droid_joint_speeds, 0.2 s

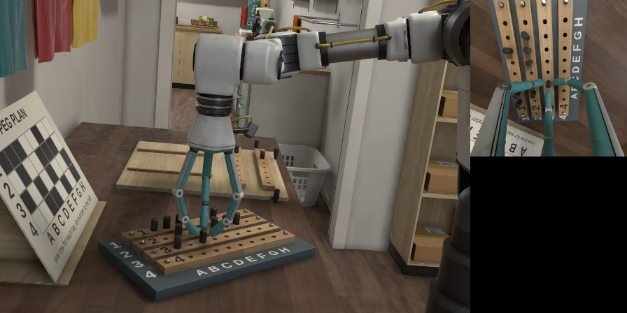R joints 80 12 -86 101 78 -94 -9, 521 104 61, 0 0 -100, -12 99 0, 20, tips 0 -16 199, 14 8 200, -15 9 199. Torso joints 333. Base. Camera 471 1026 453, 1 -96 -27, -100 -3 9

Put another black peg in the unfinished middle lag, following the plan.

[0.04, 0.31, 0.09, 0.35, 0.09, -0.09, 0.02, 0.88, 0.000, 0.000, 0.000, 0.000, 0.000, 0.000, 0.000, 0.000, 0.000, 0.000, 0.000, 0.000, 0.00]
